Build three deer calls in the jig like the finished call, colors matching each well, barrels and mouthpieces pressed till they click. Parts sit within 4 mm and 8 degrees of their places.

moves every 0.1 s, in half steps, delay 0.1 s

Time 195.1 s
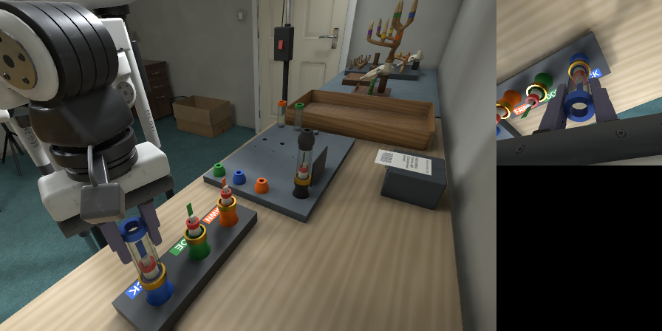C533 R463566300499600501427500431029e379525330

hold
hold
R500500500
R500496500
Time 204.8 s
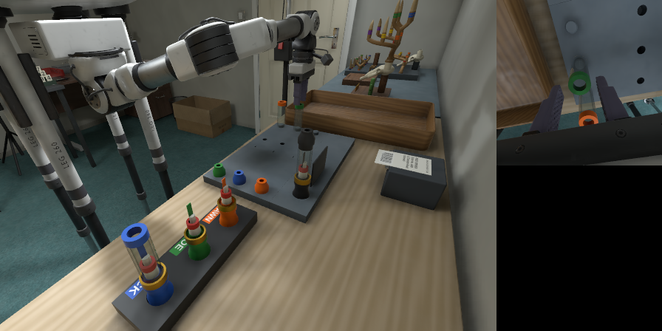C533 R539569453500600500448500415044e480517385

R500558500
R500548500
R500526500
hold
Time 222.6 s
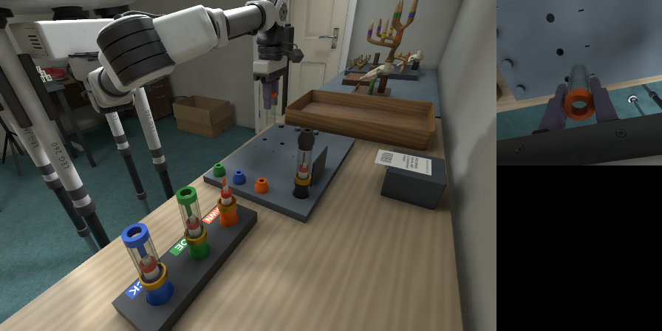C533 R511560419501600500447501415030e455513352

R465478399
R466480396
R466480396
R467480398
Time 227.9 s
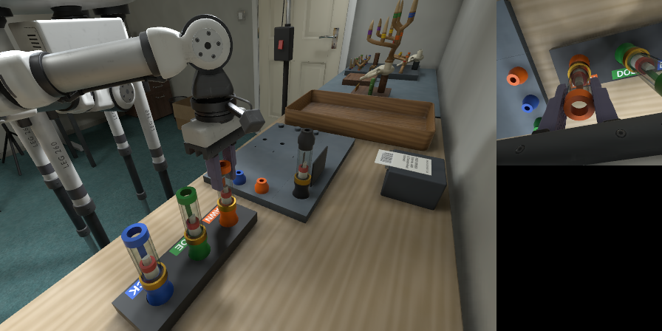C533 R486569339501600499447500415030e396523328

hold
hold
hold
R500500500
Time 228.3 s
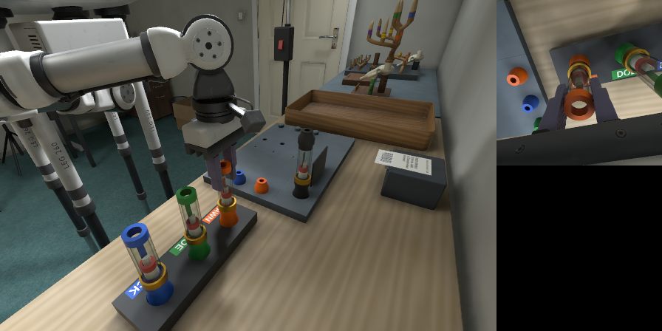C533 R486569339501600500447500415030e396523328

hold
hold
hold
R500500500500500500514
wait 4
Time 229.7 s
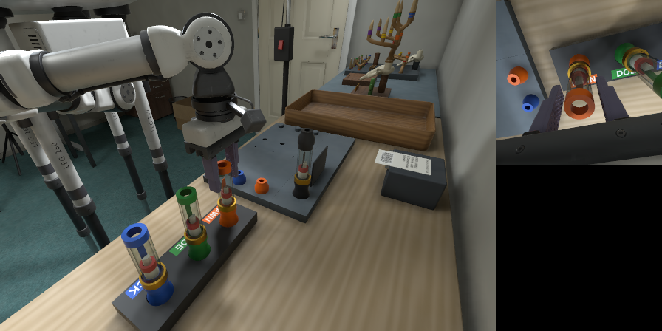C533 R486567339501600500447500415044e396522328

R502436520500504500500
R505464547500510500500
R508496574501516501500
R511526593501520501500
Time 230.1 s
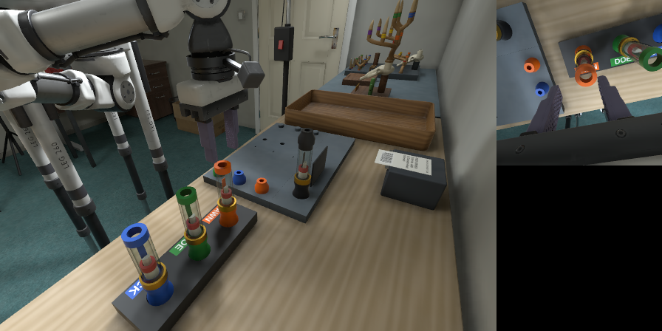C533 R486554344501600500444500417048e398515330

R512544600500520500500
R511560595500520500500
R510572585501518501500
R507586567503514500500
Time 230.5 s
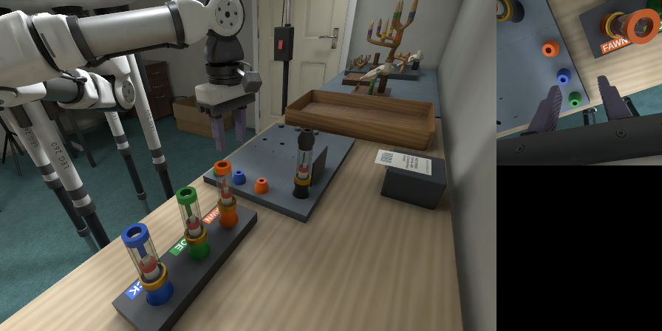C533 R488563364500600499433500426048e404514331

R505592544501510499500e523522495
R502580523e514524495
R501560510
R500534503
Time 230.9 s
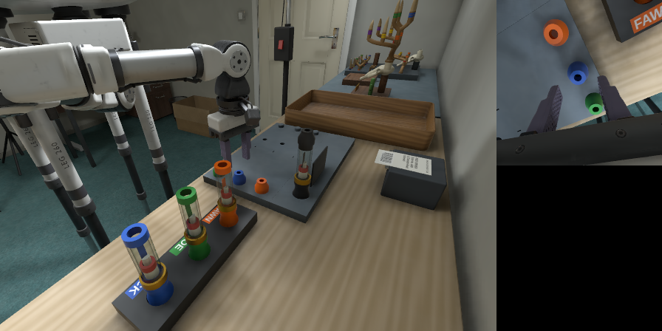C533 R489581375500600500427500431048e410519330

hold
R500500500
hold
R500504500
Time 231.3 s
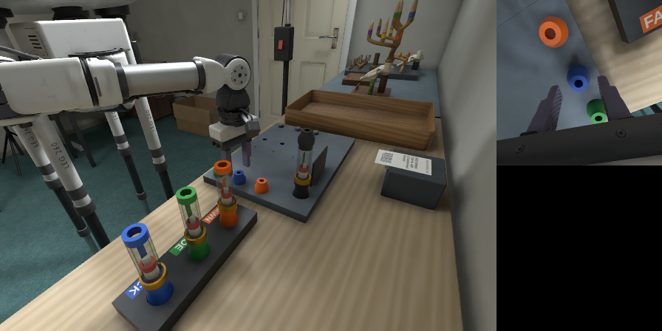C533 R489585375500600500427500431048e410521329

R501518499
R503534497
R503538497
R500532500
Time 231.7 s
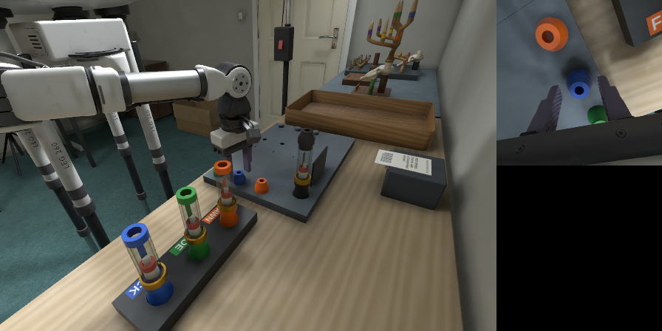C533 R489590375500600500427500431048e411523329

R500520500
hold
R500500500
R500500500500500500474
hold
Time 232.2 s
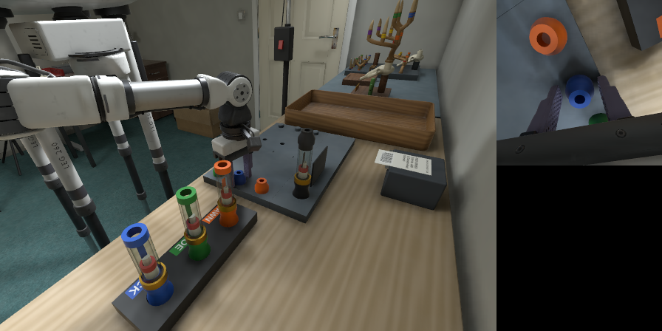C533 R489593375500600500427500431048e411525328

hold
hold
hold
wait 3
R500474500
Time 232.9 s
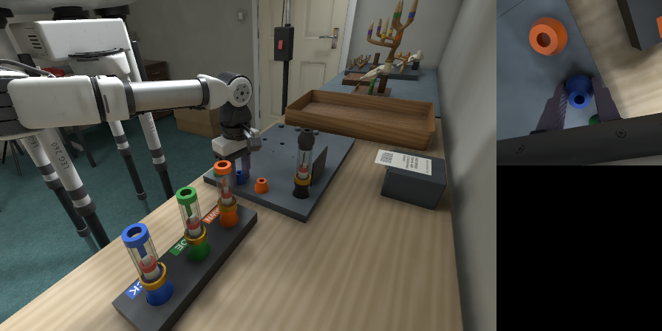C533 R490594375500600500427500431033e412525328

R494448497
R477434478
R456432454
R442436439
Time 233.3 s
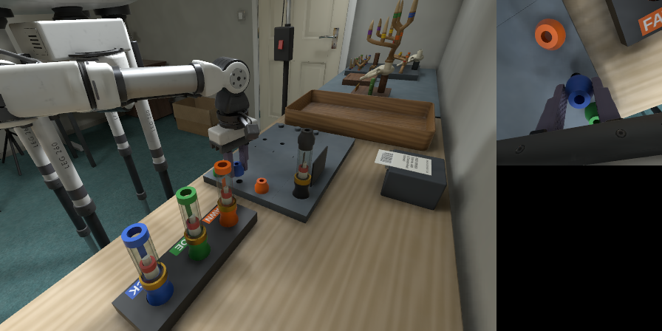C533 R488585373500600500427500431033e408521329

R440444433
R444450426
R449454422
R452456417
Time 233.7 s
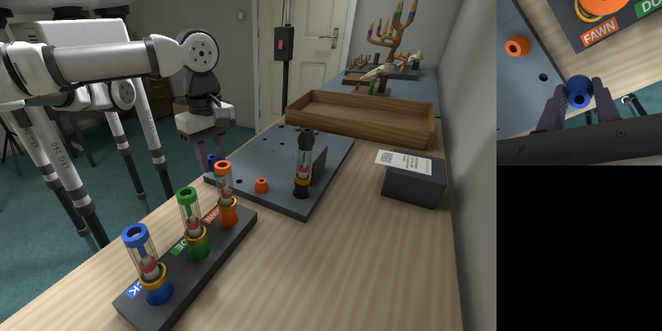C533 R476572359501600500427501431033e389518330

R456458416
R462458410
R468458408
R475460407
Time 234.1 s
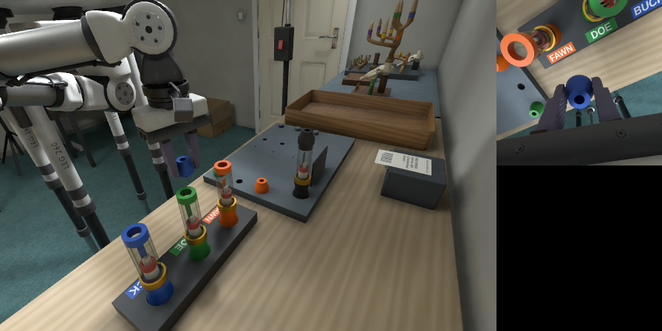C533 R466563340501600501427501431033e376518332

R481462404
R487464402
R492470402
R498480408e524488497
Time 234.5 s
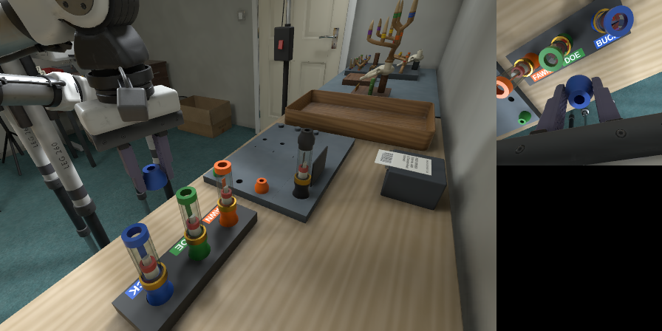C533 R462554319500600501427501431033e375518333

R503492417499500501500
R503510441
R503524468
R502520487
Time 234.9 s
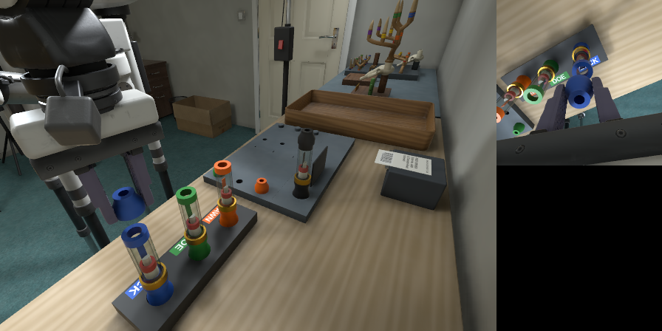C533 R462552302500600501427500431033e380517332

R503508497
hold
hold
hold
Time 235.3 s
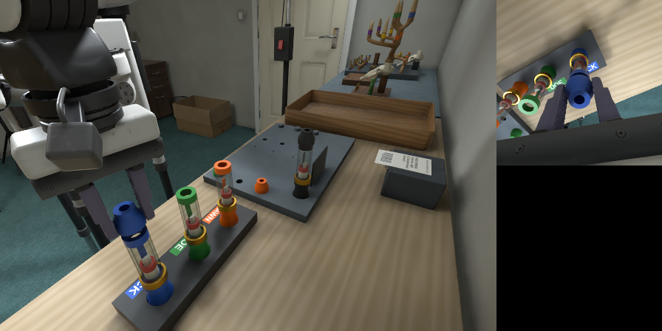C533 R463555301500600500427500431033e380518331

R501502499
R501506499
R501510499
R500512500
R499512499
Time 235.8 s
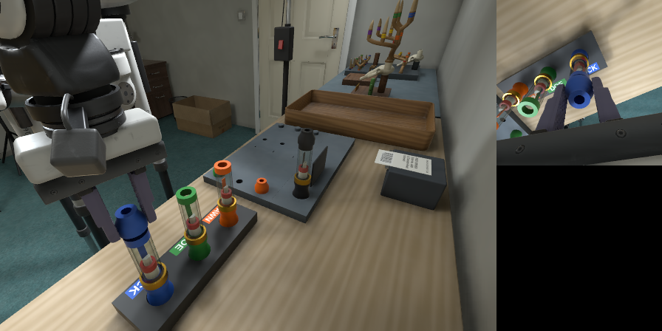C533 R463556300500600500427500431033e380519331

R499516499
R500520500
R500524500
R500528500
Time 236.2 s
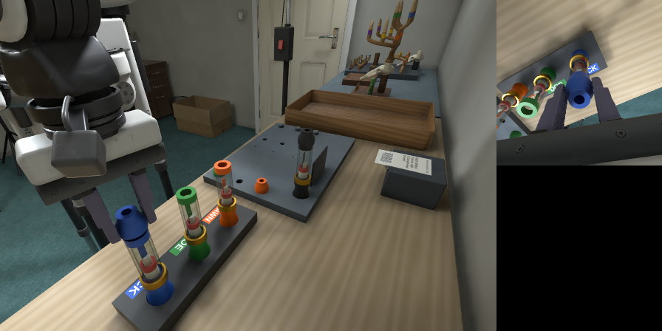C533 R463557301500600500427500431033e380519331

R500532497
R500536497
R500540500
R500542500
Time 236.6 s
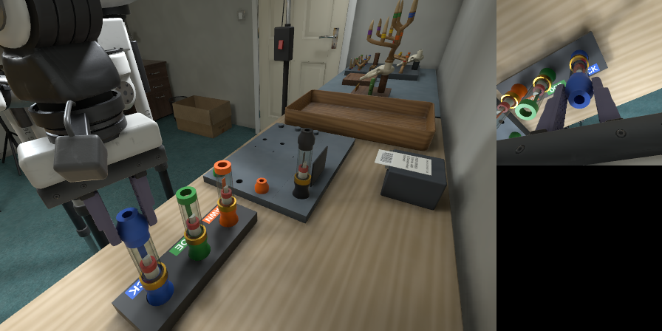C533 R463558301500600500427500431033e379520331

R499542499
R503504497500500500500
R503504497501500501500
hold
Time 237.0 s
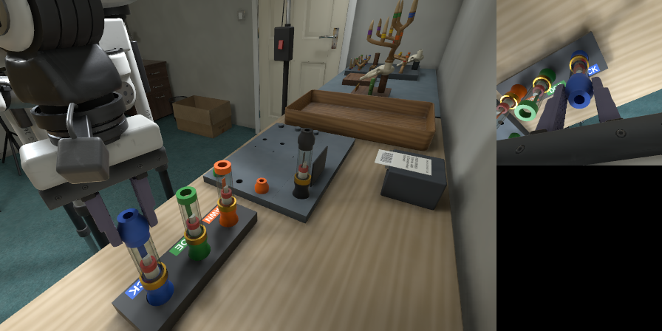C533 R463558300500600499427500431033e379520331

hold
hold
hold
R500500500
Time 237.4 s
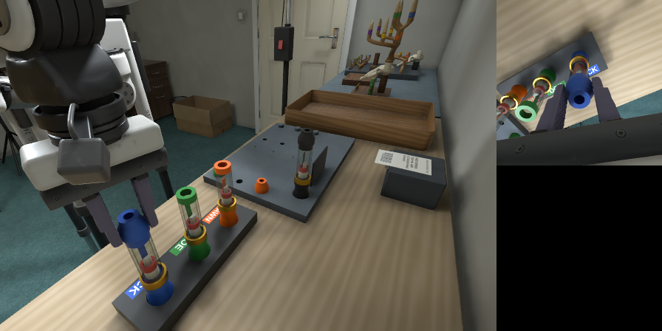C533 R463558300500600499427500431033e379520331

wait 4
R500500500500500500515
hold
hold
hold
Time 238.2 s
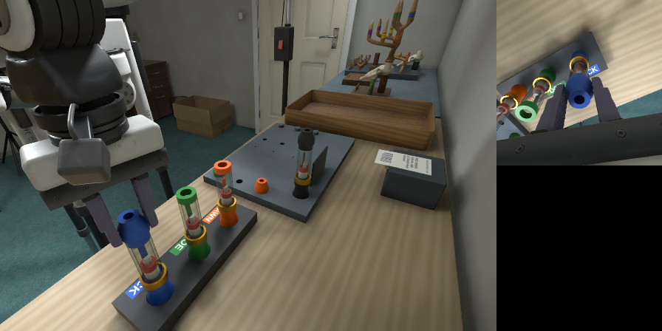C533 R463558300500600499427500431033e379520331

hold
hold
hold
hold
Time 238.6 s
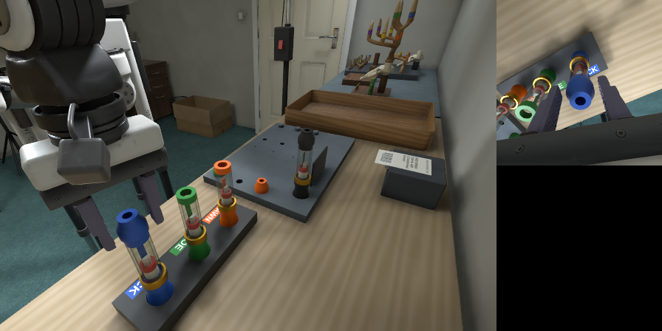C533 R463558300500600499427500431048e379520331

hold
hold
R499474501503500500500
R498450504
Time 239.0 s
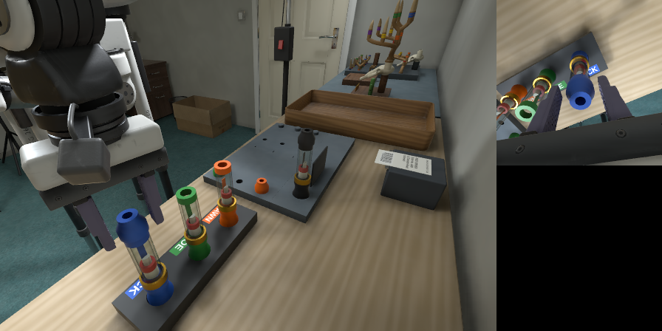C533 R463558300500600500427500431048e379520331

R503446521500498500500
R508462544500496500500
R513486571500494500500
R515510594500492500500
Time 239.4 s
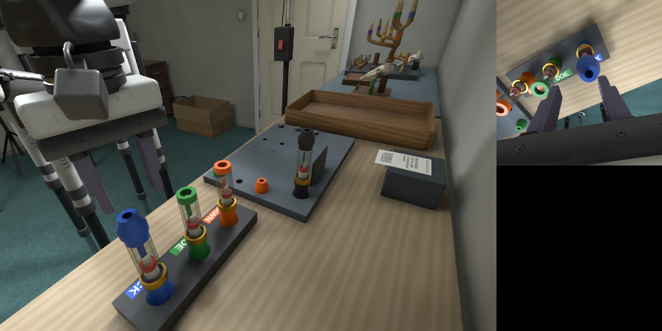C533 R464548307500600500429500430048e380515332

R517526606500490500500
R517534606501490501500
R517540606501490501500
R517542606501492499500
